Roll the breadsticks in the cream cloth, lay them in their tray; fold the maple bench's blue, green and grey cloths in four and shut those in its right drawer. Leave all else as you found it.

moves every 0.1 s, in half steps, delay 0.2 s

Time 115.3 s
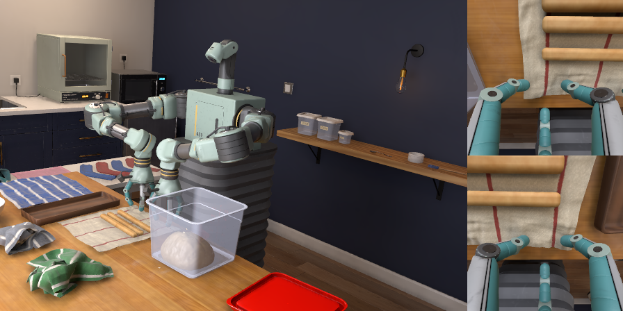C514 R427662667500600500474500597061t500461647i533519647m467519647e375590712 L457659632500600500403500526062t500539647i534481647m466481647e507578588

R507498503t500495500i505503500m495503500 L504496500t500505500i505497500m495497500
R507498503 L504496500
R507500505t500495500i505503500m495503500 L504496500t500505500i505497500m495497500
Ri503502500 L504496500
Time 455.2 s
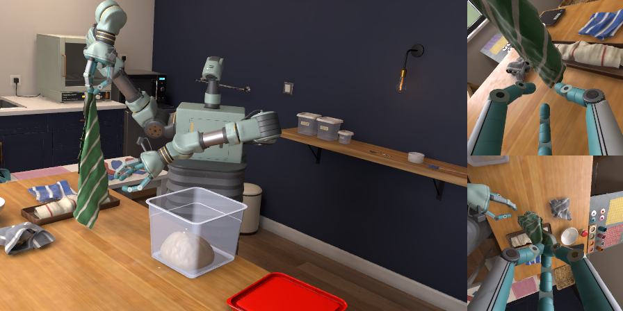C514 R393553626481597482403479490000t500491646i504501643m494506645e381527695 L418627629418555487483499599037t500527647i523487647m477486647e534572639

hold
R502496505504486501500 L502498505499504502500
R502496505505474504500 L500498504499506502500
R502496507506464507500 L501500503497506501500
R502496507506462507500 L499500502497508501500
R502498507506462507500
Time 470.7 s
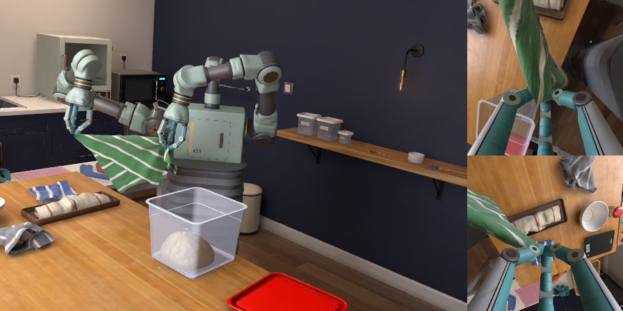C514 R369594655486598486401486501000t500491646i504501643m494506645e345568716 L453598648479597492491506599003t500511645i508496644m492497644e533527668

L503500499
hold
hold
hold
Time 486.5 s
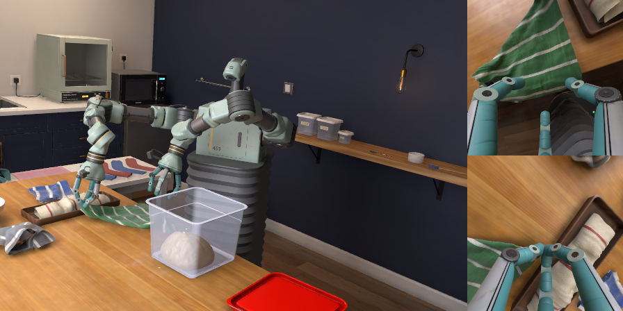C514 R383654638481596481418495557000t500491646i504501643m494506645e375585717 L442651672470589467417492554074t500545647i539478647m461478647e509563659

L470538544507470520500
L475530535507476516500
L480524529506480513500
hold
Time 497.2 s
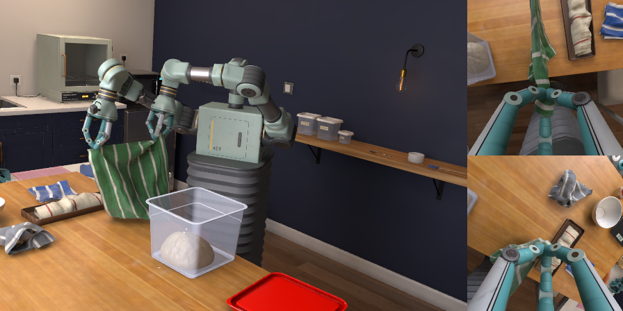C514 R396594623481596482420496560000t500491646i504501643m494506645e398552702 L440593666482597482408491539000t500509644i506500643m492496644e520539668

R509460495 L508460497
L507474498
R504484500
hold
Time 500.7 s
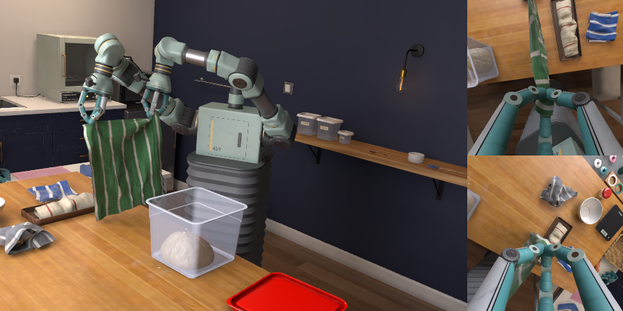C514 R390578629480596480420495560000t500491646i504501643m494506645e401544707 L433578672483597483409491540000t500509644i506500643m492496644e513534679

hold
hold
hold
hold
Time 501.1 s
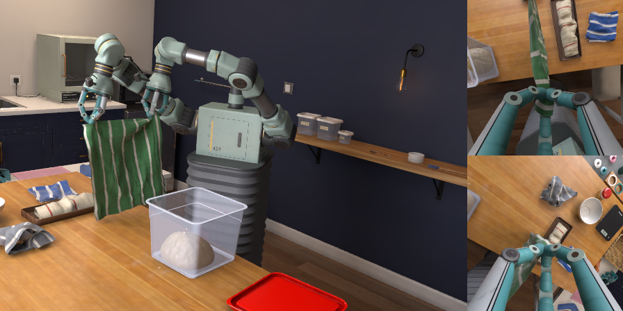C514 R390578629480596480420495560000t500491646i504501643m494506645e401544707 L433578673483597483409491540000t500509644i506500643m492496644e513534679

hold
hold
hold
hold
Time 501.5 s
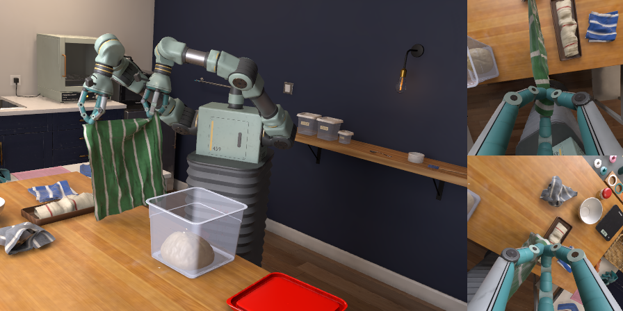C514 R390578629479596480420495560000t500491646i504501643m494506645e401544707 L433578672483597483409491540000t500509644i506500643m492496644e513534679

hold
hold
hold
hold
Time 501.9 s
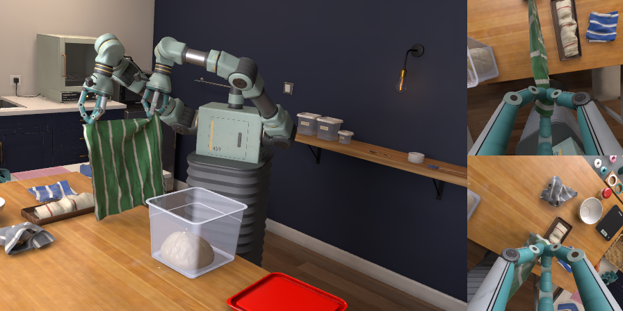C514 R390578629479596480420495560000t500491646i504501643m494506645e401544707 L433578672483597483409491540000t500509644i506500643m492496644e513534679

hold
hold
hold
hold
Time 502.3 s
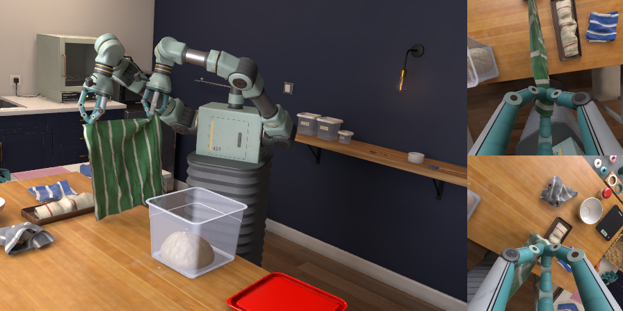C514 R390578629479596480420495560000t500491646i504501643m494506645e401544707 L433578672483597483409491540000t500509644i506500643m492496644e513534679

R508496497 L510498497
R512496492 L514498493
R519494484 L521500485
R525494480 L525502480
R529492477 L529502475
R532492474 L532502474
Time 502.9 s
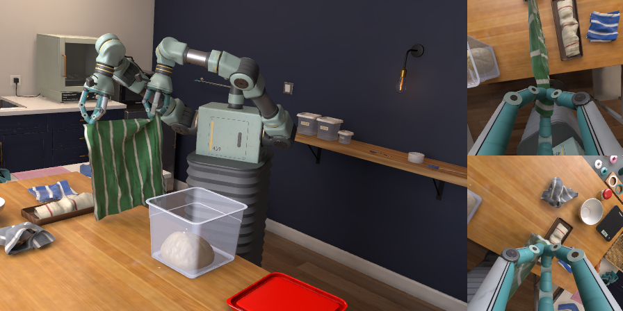C514 R392577626480596480420495560000t500491646i504501643m494506645e403544705 L435578670483597483409491540000t500509644i506500643m492496644e515534677

R534490473 L534502473
R536490469 L535502471
R538492470 L538504470
R539492468 L537504467
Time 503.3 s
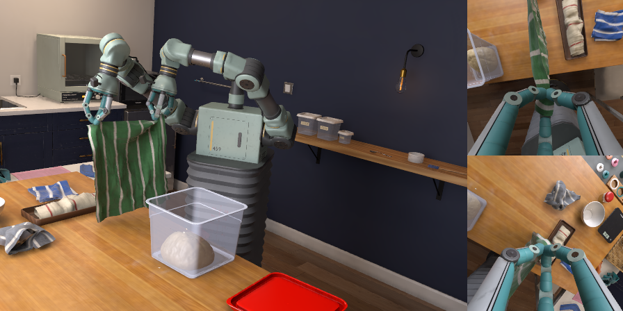C514 R397576622479596480420495560000t500491646i504501643m494505645e408543700 L440579666483597483409491540000t500508644i506500643m492496644e520534673

R538494470 L537504467
R536494469t500503501i501502504m501498502 L536506469
R534494473 L535506471
R531496476t500504501i499500503m502498501 L532506474
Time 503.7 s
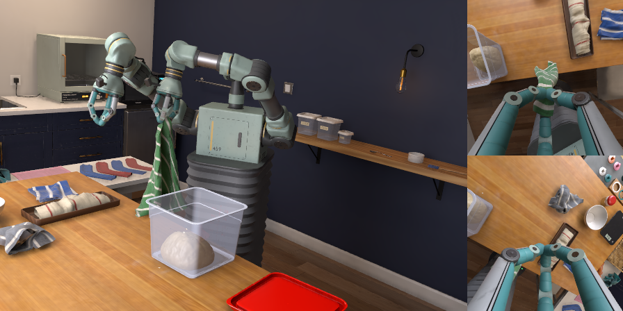C514 R403575616480596480420495560000t500491646i505502644m493505646e416544694 L446580660483597483409491540000t500508644i506500643m492496644e526534669

R530498478498500499500t500504498i498499499m504498498 L529506475
R528500479t500506497i495497497m507496496 L527508476
R520500487t500507497i494496497 L519504484
hold
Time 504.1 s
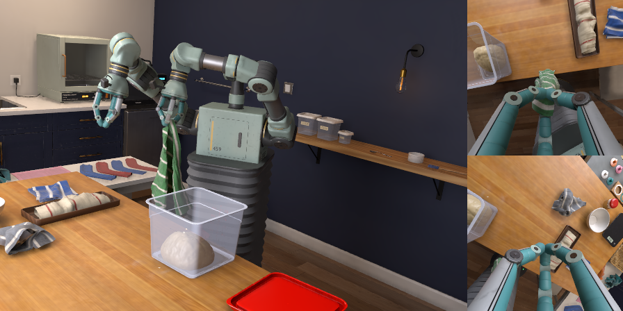C514 R407575612480596480420496560000t500492647i506504647m493504647e422545689 L450581656483597483409491540000t500508644i506500643m492496644e530535666

Rm507496497
hold
hold
Rt500505497i495497497
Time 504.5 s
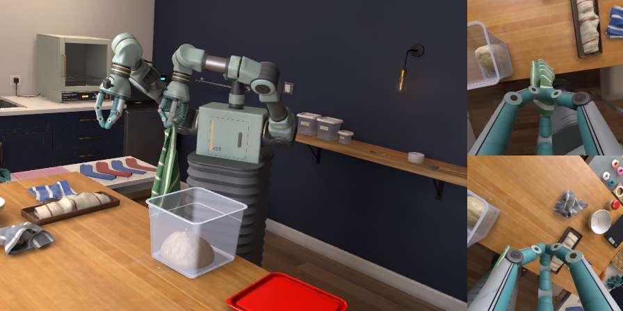C514 R408575611480596480420496560000t500493648i505504647m493504648e424546688 L451582655483597483409491540000t500508644i506500643m492496644e531535665

Rm506496496
hold
hold
Ri495497497
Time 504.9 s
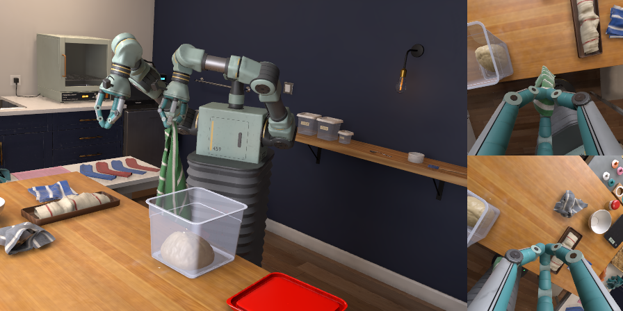C514 R408575611480596480420496560000t500492648i505503647m493504648e424546688 L451582655483597483409491540000t500508644i506500643m492496644e531535665

hold
hold
hold
hold
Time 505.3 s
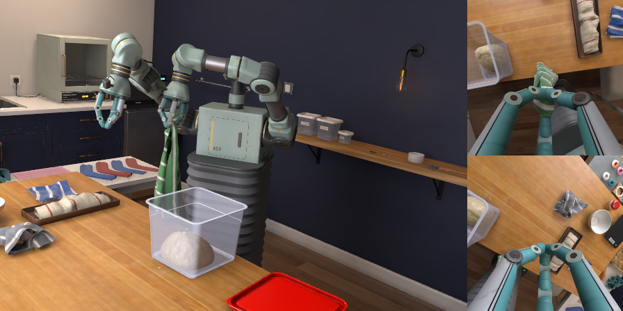C514 R408575611480596480420496560000t500492648i505503647m493504647e424546688 L451582655483597483409491540000t500508644i506500643m492496644e531535665

Rt500505497i495498497
hold
hold
Rm505497497
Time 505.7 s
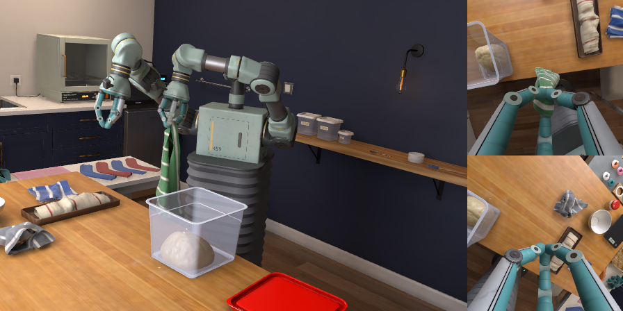C514 R408575611480596480420496560000t500492647i505504647m493504647e424546688 L451582655483597483409491540000t500508644i506500643m492496644e531535665

hold
hold
Rt500504498i496498498
hold
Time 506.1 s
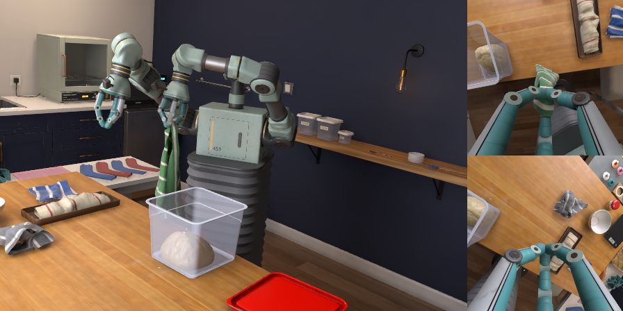C514 R408575611480596480420496560000t500492647i505504647m493504647e424546688 L451582655483597483409491540000t500508644i506500643m492496644e531535665

hold
hold
hold
hold
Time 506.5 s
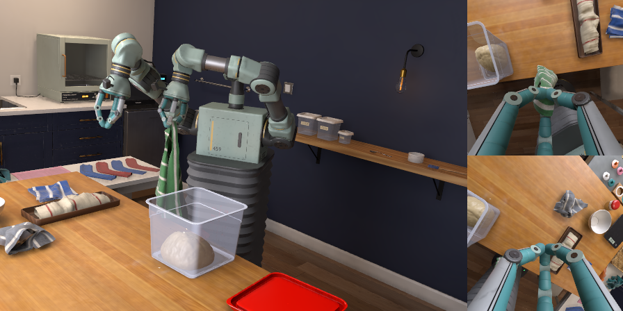C514 R408575611480596480420496560000t500492647i505504647m493504647e424546688 L451582655483597483409491540000t500508644i506500643m492496644e531535665

hold
Rm505496497
hold
hold
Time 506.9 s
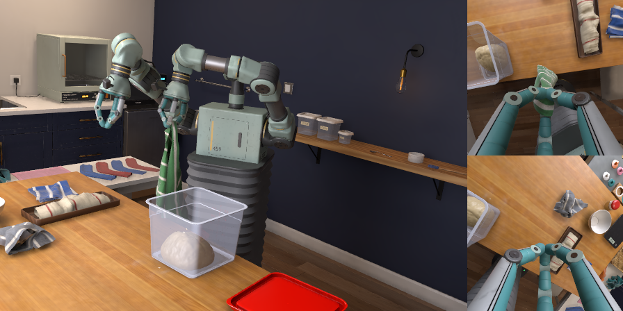C514 R408575611480596480420496560000t500492647i505504647m493504647e424546688 L451582655483597483409491540000t500508644i506500643m492496644e531535665

hold
Rm505497497
hold
Rm504497497
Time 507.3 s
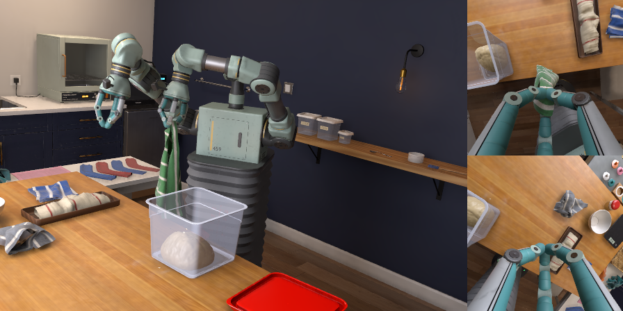C514 R408575611480596480420496560000t500492647i505504647m493503647e424546688 L451582655483597483409491540000t500508644i506500643m492496644e531535665

Ri497498497
hold
hold
hold
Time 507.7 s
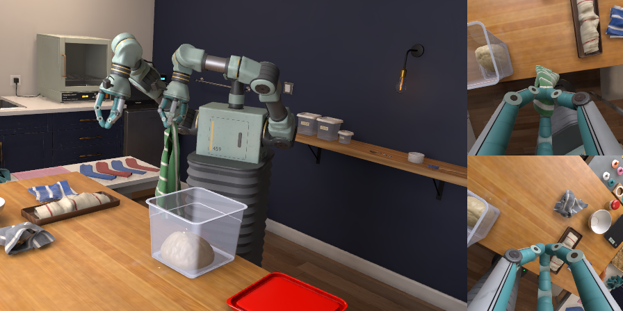C514 R408575611480596480420496560000t500492647i506504646m493503647e424546688 L451582655483597483409491540000t500508644i506500643m492496644e531535665

hold
hold
hold
hold
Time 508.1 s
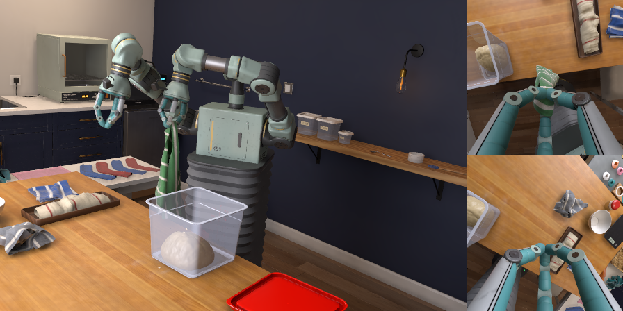C514 R408575611480596480420496560000t500492647i506504646m493503647e424546688 L451582655483597483409491540000t500508644i506500643m492496644e531535665

hold
hold
hold
Rm505497497
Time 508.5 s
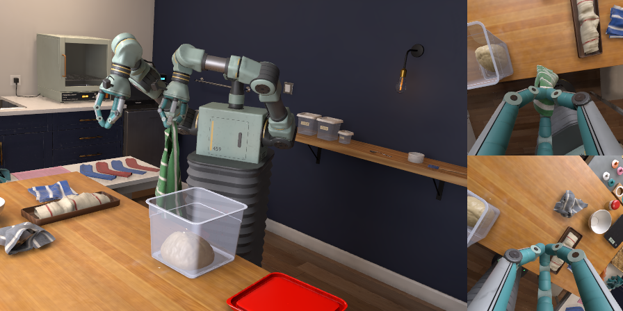C514 R408575611480596480420496560000t500492647i506504646m493503647e424546688 L451582655483597483409491540000t500508644i506500643m492496644e531535665

hold
hold
Ri496497498
hold
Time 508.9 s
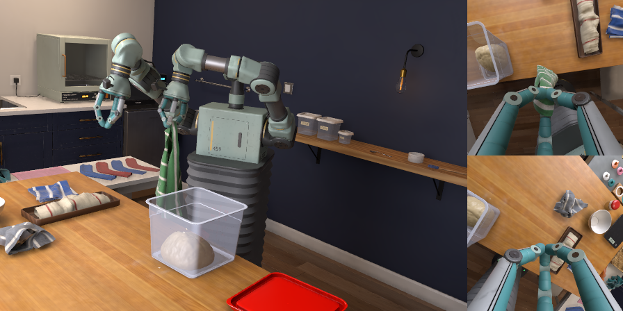C514 R408575611480596480420496560000t500492647i506504646m493503647e424546688 L451582655483597483409491540000t500508644i506500643m492496644e531535665

hold
hold
hold
hold
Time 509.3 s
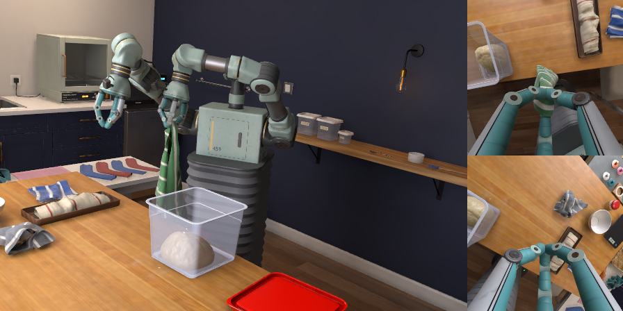C514 R408575611480596480420496560000t500492647i506504646m493503647e424546688 L451582655483597483409491540000t500508644i506500643m492496644e531535665

hold
hold
hold
hold
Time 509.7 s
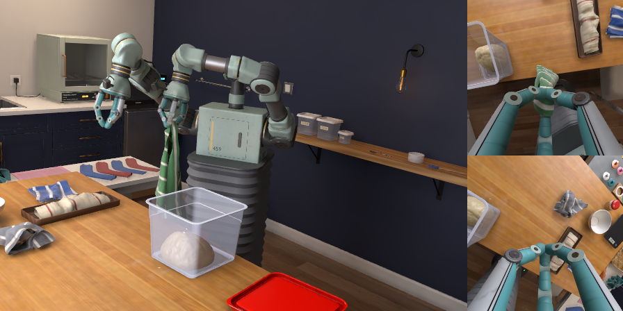C514 R408575611480596480420496560000t500492647i506504646m493503647e424546688 L451582655483597483409491540000t500508644i506500643m492496644e531535665

hold
hold
hold
hold
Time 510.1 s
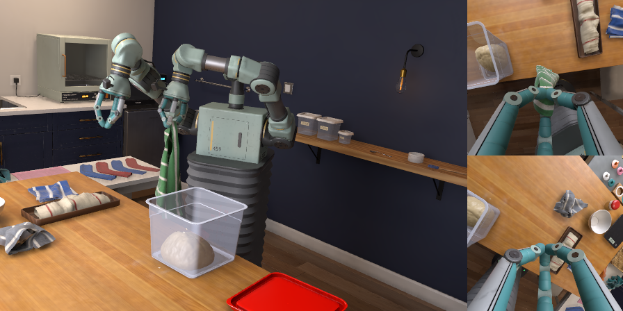C514 R408575611480596480420496560000t500492647i506504646m493503647e424546688 L451582655483597483409491540000t500508644i506500643m492496644e531535665

hold
hold
hold
hold
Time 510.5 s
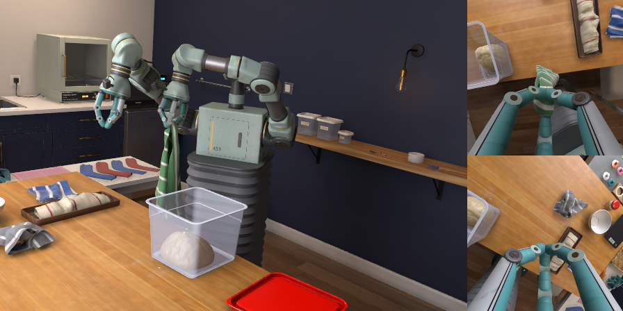C514 R408575611480596480420496560000t500492647i506504646m493503647e424546688 L451582655483597483409491540000t500508644i506500643m492496644e531535665

R505492504e508502490 L504492501
R505478504e508488490 L504478501e497484497
R505460504e508470490 L504458501e497466497
R504442506e513456488 L503440503e496450500
R504432506e520450487 L503430503e497444503
R504434506e520450487 L503434503e496444500
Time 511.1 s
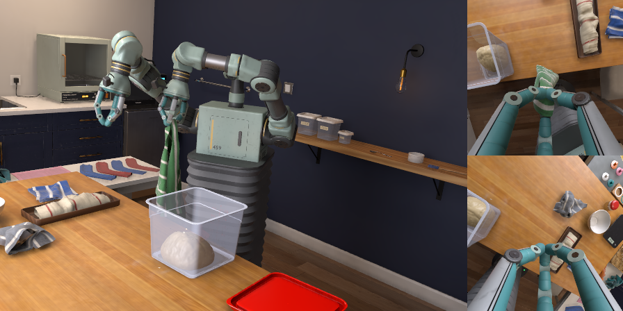C514 R408572611480596480420496560000t500492647i506504646m493503647e424541688 L451578655483597483409491540000t500508644i506500643m492496644e531531665

R505438504e517452485 L504438501e496446499
R505442504e511452489 L504442501e497448497
R503448503e501452492 L504446501e498450495
R503460503e487456499 L504458501e499456491
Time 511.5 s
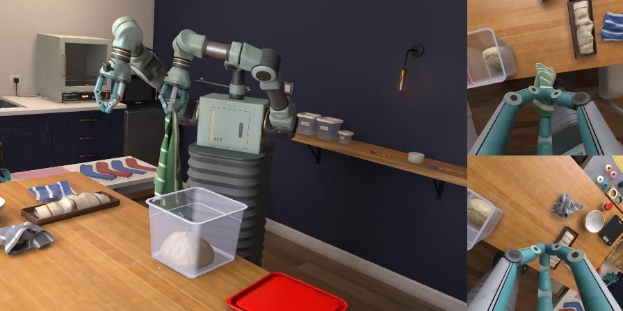C514 R408561611480596480420496560000t500492647i506504646m493503647e426532687 L451568655483597483409491540000t500508644i506500643m492496644e531521666

Re490474498
R504492506
hold
hold
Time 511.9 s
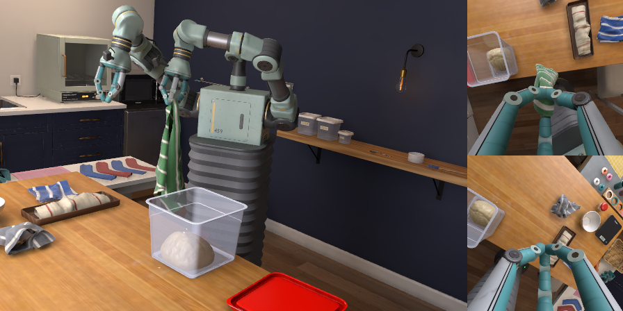C514 R408555610480596480420496560000t500492647i506504646m493503647e424525688 L451561655483597483409491540000t500508644i506500643m492496644e531515665

L504496501
hold
hold
B502498501
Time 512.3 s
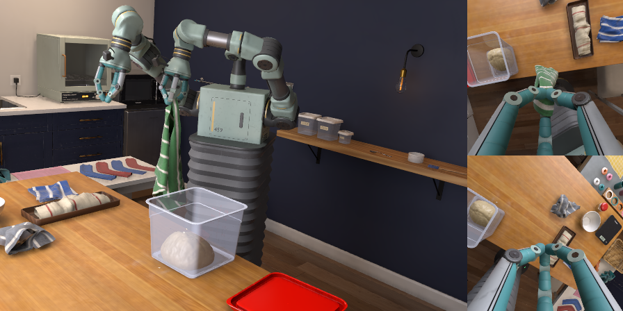C514 R408555611480596480420496560000t500492647i506504646m493503647e423525688 L451562655483597483409491540000t500508644i506500643m492496644e531515665

B510492505
B521484511
B529479516
B530478516
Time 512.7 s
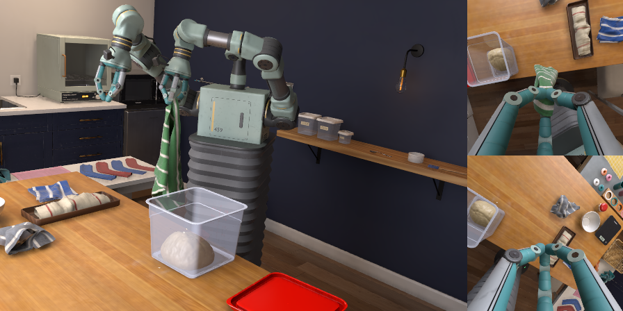C514 R409554609480596479420496559000t500492647i506504646m493503647e421526684 L451561654483597482409491539000t500508644i506500643m492496644e528515662

B523483511
B511491505
hold
hold
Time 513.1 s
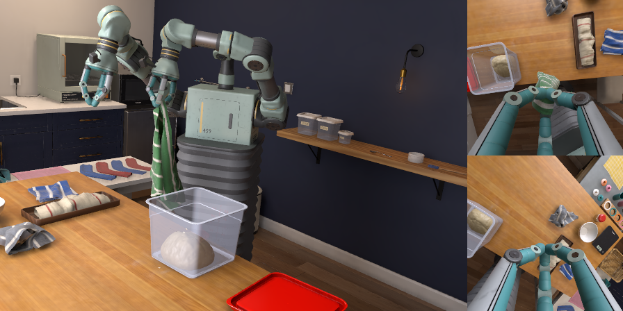C514 R399558592482596480417496556000t500492647i506504646m493503647e413525674 L440563639485597483407492536000t500508644i506500643m492496644e522515655

hold
hold
hold
hold
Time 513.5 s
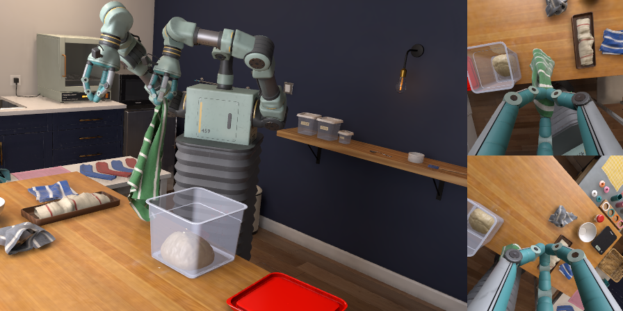C514 R405553598480596478417496556000t500492647i506504646m493503647e413525675 L445560644483597481407491536000t500508644i506500643m492496644e523515656

hold
hold
hold
hold
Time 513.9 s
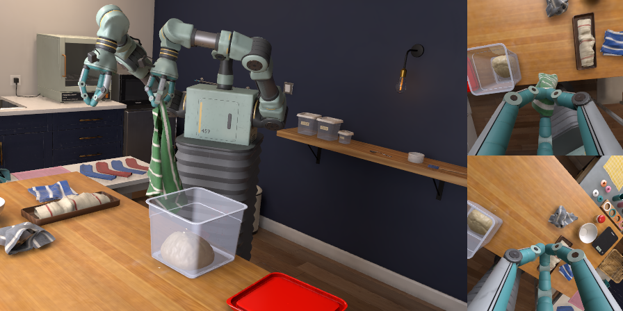C514 R401556594481596479417496556000t500492647i506504646m493503647e413525674 L442562640484597482407491536000t500508644i506500643m492496644e522515656

hold
R502502501
hold
R501500503 L501498498
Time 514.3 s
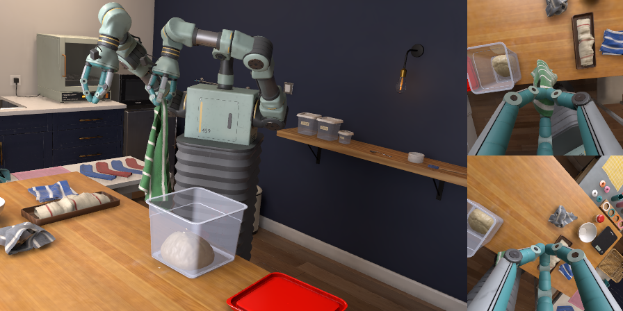C514 R403555596481596478417496556000t500492647i506504646m493503647e413525674 L443561643484597482407491536000t500508644i506500643m492496644e522515656

hold
hold
hold
hold
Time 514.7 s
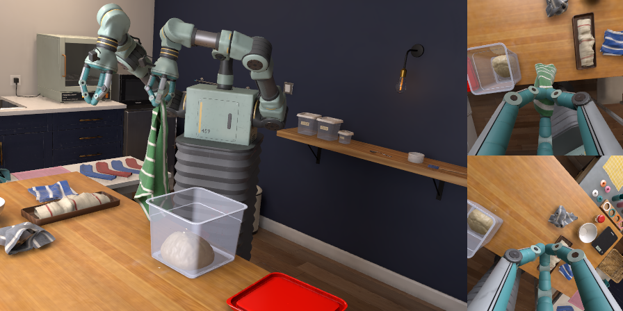C514 R402555595481596479417496556000t500492647i506504646m493503647e413525674 L443562641484597482407491536000t500508644i506500643m492496644e522515656

L504498501
hold
hold
hold
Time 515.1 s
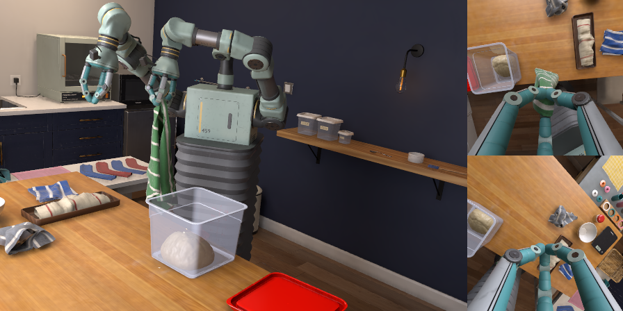C514 R402555596481596479417496556000t500492647i506504646m493503647e413525674 L443561642484597482407491536000t500508644i506500643m492496644e522515656

hold
hold
hold
hold
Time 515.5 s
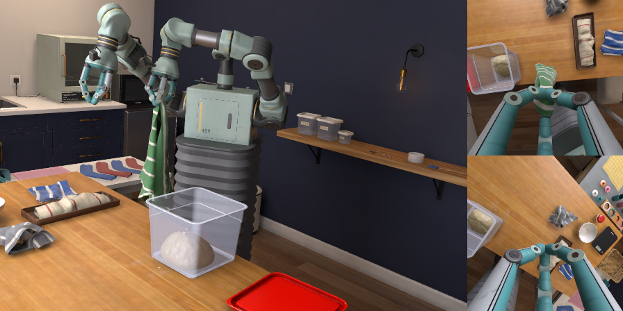C514 R402555596481596479417496556000t500492647i506504646m493503647e413525674 L443561642484597482407491536000t500508644i506500643m492496644e522515656

hold
hold
hold
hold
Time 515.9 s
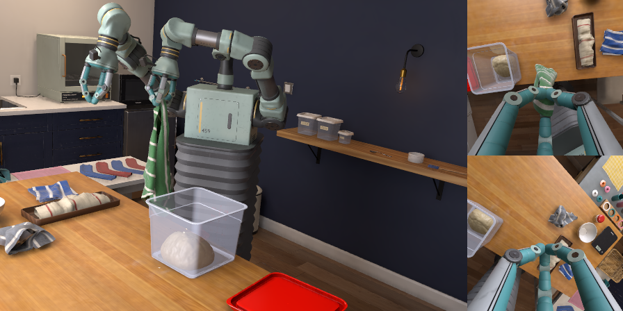C514 R402555596481596479417496556000t500492647i506504646m493503647e413525674 L443561642484597482407491536000t500508644i506500643m492496644e522515656

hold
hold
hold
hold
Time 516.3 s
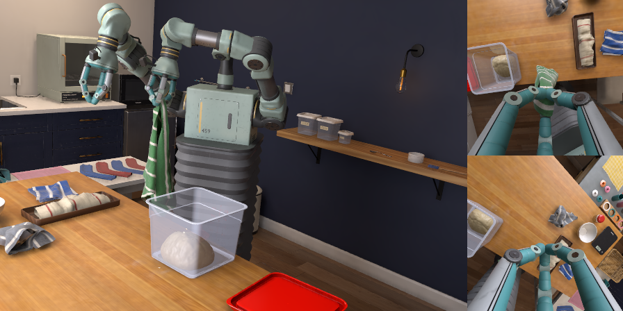C514 R402555596481596479417496556000t500492647i506504646m493503647e413525674 L443561642484597482407491536000t500508644i506500643m492496644e522515656

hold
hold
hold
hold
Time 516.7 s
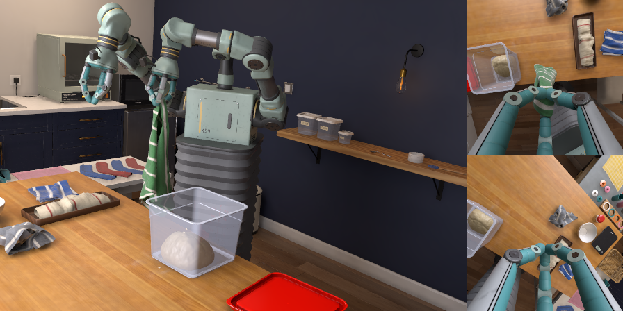C514 R402555596481596479417496556000t500492647i506504646m493503647e413525674 L443561642484597482407491536000t500508644i506500643m492496644e522515656

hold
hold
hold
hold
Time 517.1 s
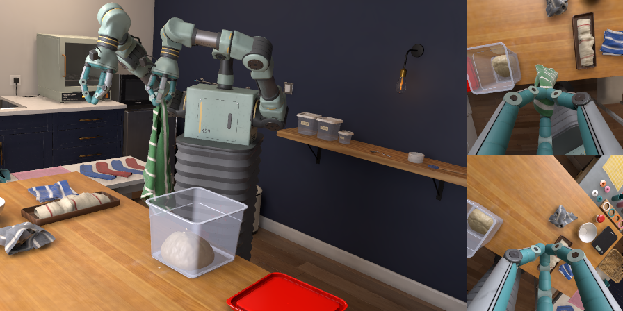C514 R402555596481596479417496556000t500492647i506504646m493503647e413525674 L443561642484597482407491536000t500508644i506500643m492496644e522515656

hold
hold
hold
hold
